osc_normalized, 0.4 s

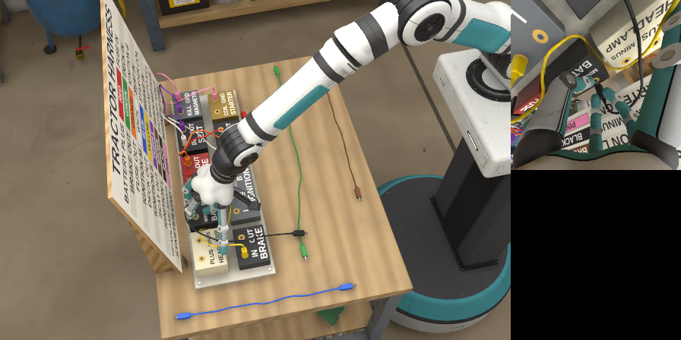R 802 126 95, 45 0 -89, 89 0 45, 21, tips 0 -18 147, 113 -36 129, 11 15 147, -11 15 147, -112 -36 129. Base. Camera 731 747 1171, -6 -55 -84, -98 18 -5

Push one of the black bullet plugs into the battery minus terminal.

[-0.014, 0.004, 0.020, 0.000, 0.393, -0.003, 0.93, 0.000, 0.000, 0.000, 0.000, 0.000, 0.000, -0.007, -0.003, -0.003, 0.006, -0.006, -0.002, 0.000, 0.000, 0.000, 0.000, 0.000, 0.000]
